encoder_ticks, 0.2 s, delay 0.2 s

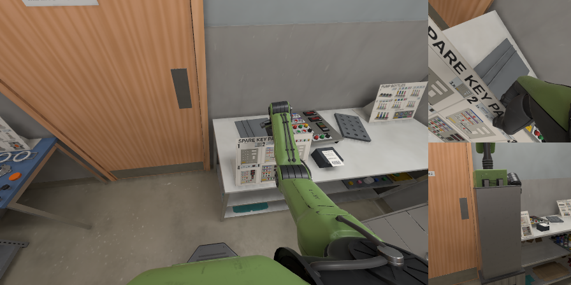R joints 42 19 66 -93 -21, 597 -381 244, -40 -36 -85, 91 -1 -42, 0, tips 15 39 124, 24 51 126, 6 52 125, -10 43 55. Torso joints 929. Base. Camera 128 -8 821, 64 -7 -76, -10 -99 0
2525,2262,2799,993,1805,0,15,39,124,24,51,126,6,52,125,-10,43,55,929,0,0,2048

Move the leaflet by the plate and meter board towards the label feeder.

2533,2259,2778,1016,1808,0,14,62,114,21,40,122,5,41,120,-10,42,56,929,0,0,2048
